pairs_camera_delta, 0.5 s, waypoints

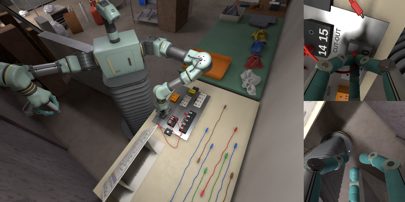R -480 47 674, 11 59 80, -90 -28 32, 23, tips 0 -20 147, 17 9 146, -17 9 146. L 83 84 1006, 13 58 80, -97 22 0, 2, tips 0 10 146, 7 -4 145, -8 -5 145. Base. Camera 947, -10 -59 -80

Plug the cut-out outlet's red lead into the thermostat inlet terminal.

R: position x=+0 y=+0 z=+0 grip=+1 thumb thumb_x=+0 thumb_y=+0 thumb_z=+0 index index_x=+0 index_y=+0 index_z=+0 middle middle_x=+0 middle_y=+0 middle_z=+0 | L: position x=+2 y=+7 z=+9 grip=-2 thumb thumb_x=+0 thumb_y=-2 thumb_z=-1 index index_x=-2 index_y=+1 index_z=+0 middle middle_x=+1 middle_y=+1 middle_z=+0 | base forward=+0 left=+0 turn_left=+0.0
